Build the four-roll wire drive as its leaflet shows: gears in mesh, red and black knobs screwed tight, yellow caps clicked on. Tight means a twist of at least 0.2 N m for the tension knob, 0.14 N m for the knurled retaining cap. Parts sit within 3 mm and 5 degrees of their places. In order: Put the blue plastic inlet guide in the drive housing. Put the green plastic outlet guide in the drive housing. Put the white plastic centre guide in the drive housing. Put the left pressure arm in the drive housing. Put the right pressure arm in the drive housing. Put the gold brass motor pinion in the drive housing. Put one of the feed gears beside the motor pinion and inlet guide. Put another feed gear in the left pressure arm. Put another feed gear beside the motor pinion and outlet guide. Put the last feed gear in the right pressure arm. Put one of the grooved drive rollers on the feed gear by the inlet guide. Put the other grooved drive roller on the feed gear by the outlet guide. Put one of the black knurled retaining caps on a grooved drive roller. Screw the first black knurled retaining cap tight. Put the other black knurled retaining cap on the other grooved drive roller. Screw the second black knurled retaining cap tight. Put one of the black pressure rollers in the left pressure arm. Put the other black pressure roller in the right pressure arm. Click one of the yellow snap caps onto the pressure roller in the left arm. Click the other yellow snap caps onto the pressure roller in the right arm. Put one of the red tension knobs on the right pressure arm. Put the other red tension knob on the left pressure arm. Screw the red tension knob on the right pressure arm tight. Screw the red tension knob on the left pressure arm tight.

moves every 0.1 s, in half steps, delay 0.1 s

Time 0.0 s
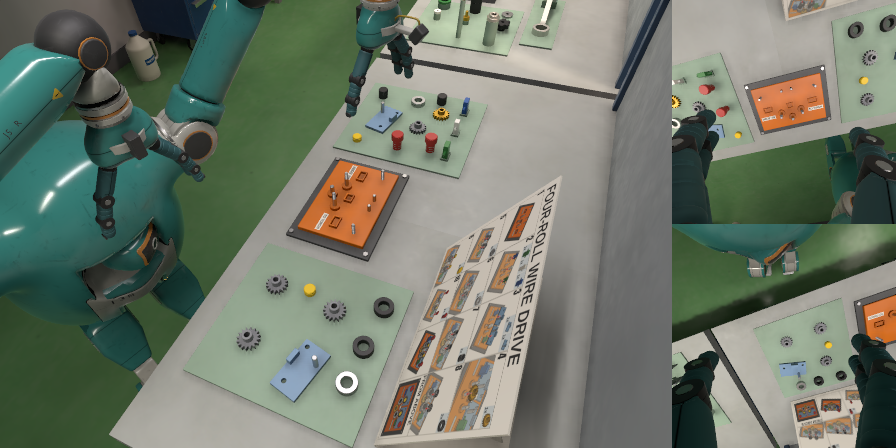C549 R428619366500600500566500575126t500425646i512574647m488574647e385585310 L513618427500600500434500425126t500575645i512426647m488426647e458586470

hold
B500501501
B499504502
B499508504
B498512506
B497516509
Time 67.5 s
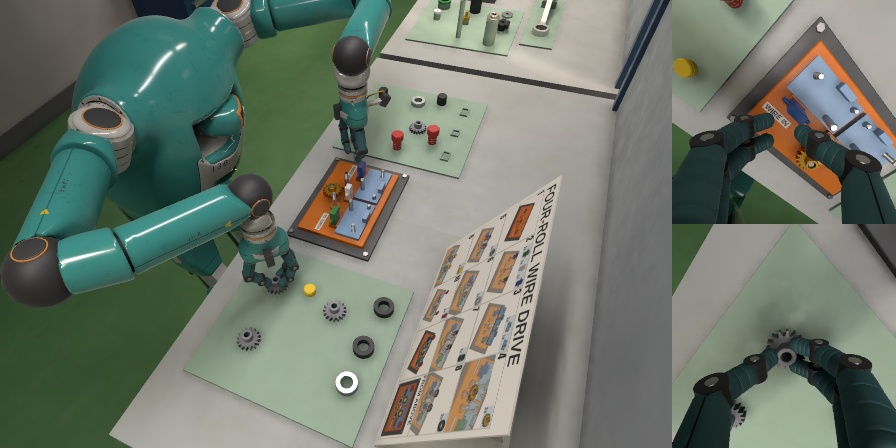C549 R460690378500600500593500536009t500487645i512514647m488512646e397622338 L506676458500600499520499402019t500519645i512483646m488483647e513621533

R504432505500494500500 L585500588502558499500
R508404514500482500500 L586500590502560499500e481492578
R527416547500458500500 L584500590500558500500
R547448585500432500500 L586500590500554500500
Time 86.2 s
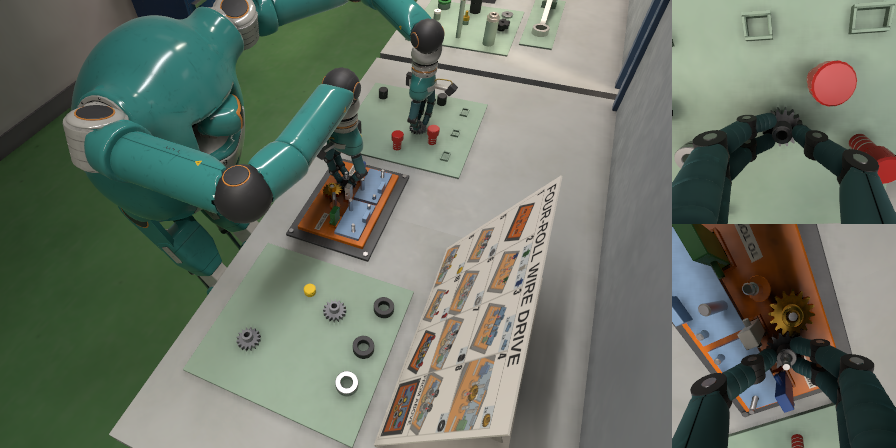C549 R497685442500600500429500570014t500484645i512515646m488516646e457631379 L543690495500600500448500415015t500517645i512485646m488484646e506627560

R498428496500502500500i500501500
R493408483498504501500t500498500i500502500m500501500
R476422449498508501500i500502501m500501501e472452460
R457450414500514500500t500498501i500502501m500501501e446468423
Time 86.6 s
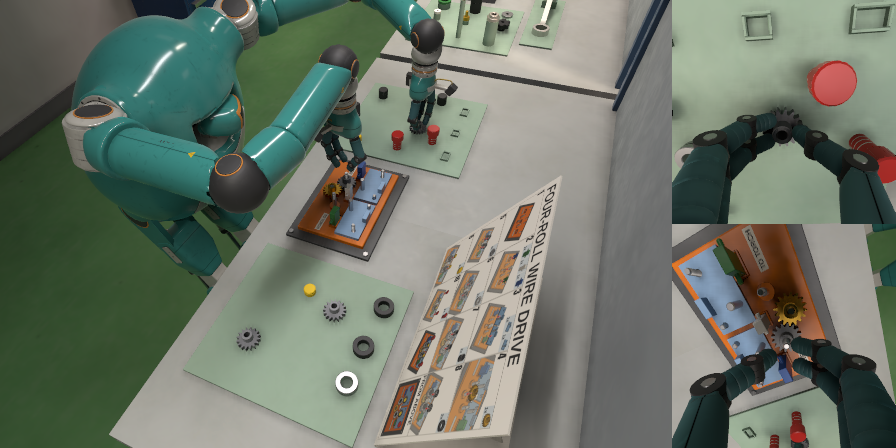C549 R496669439500600499430501572015t500484645i512516646m488516646e454621375 L543690495500600500448500415015t500517645i512485646m488484646e506627560

R446476393500520500500t500498501
R443492385501522502500m500501500
R443502385501522502500
R445502386500524500500
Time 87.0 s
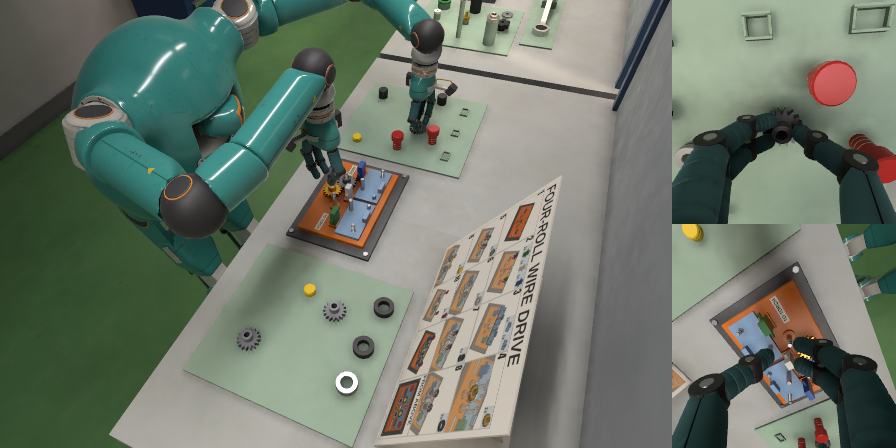C549 R482664413501600500443500583019t500482646i512517647m488517647e436620355 L543690495500600500448500415015t500517645i512485646m488484646e506627560

R444500387499526503500e395492431
R443500385499526503500e388488441
R444500387500526500500e385486453
R444500387500526500500
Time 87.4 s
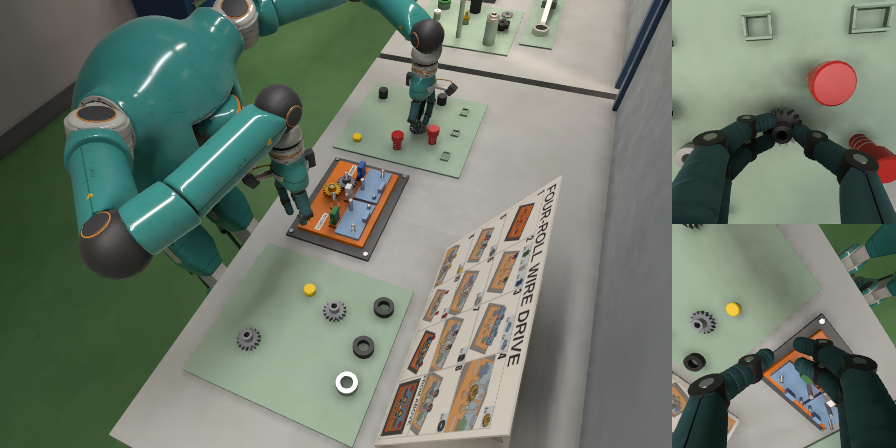C549 R469664388501600500461500592019t500482646i512517647m488518647e412619342 L543690495500600500448500415015t500517645i512485646m488484646e506627561

R445500384499524503500
R444502387499522503500
R444500387500522500500
R447506390500520500500
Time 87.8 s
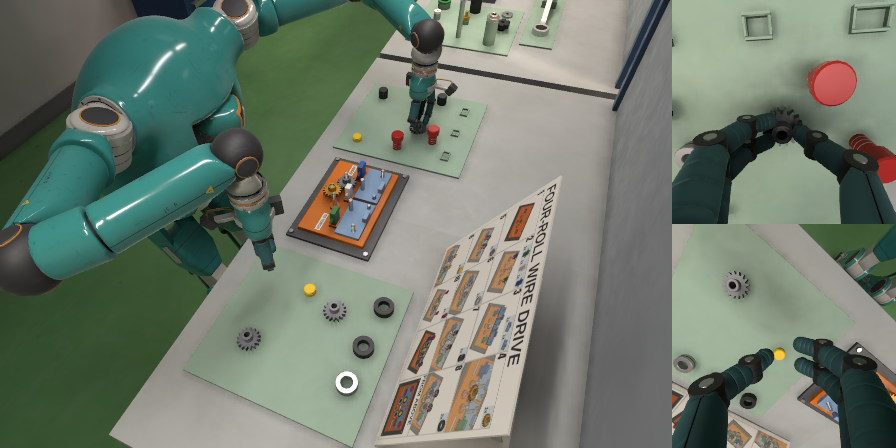C549 R458664366500600500476500597019t500482646i512517647m488518647e386615338 L543690495500600500448500415015t500517645i512485646m488484646e506627561

R458540411498514501500
R469574437498510501500
R484576468
R495560489500502500500
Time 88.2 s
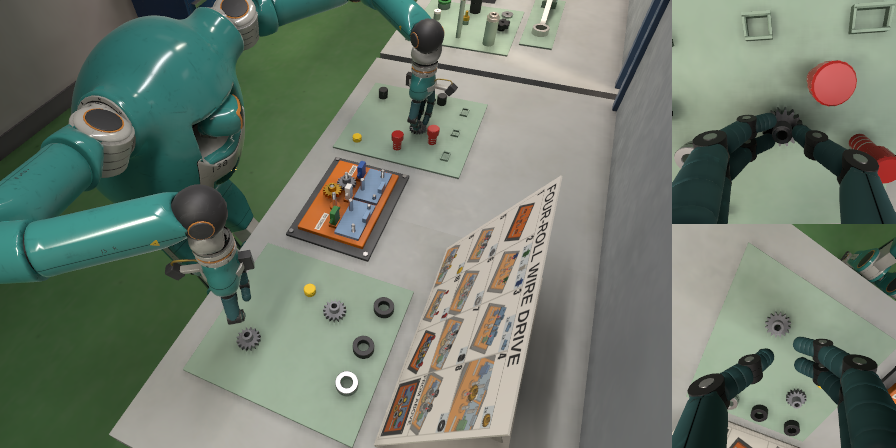C549 R449675349500600500486500599019t500481646i512517647m488518647e375614339 L543690495500600500448500415015t500517645i512485646m488484646e506627560

R502532499
R501512502
hold
hold
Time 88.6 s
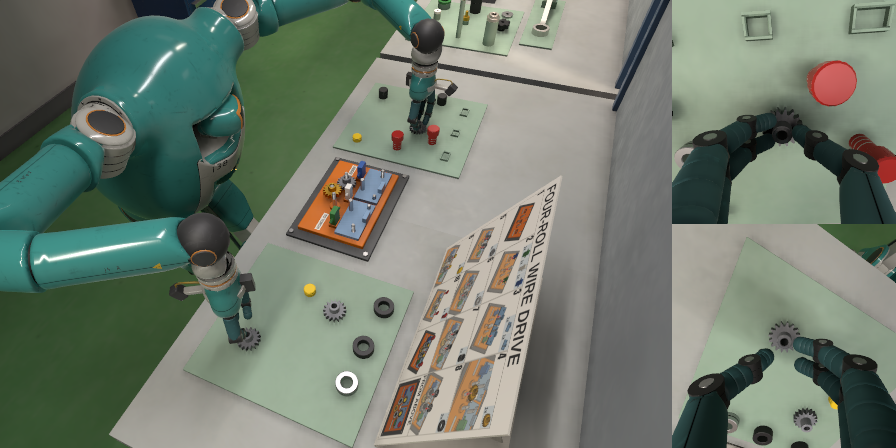C549 R449681348500600500486500599019t500481646i512517647m488518647e375615339 L543690495500600500448500415015t500517645i512485646m488484646e506627560

R502522499
R504544498500498500500
R502548499
R502540499
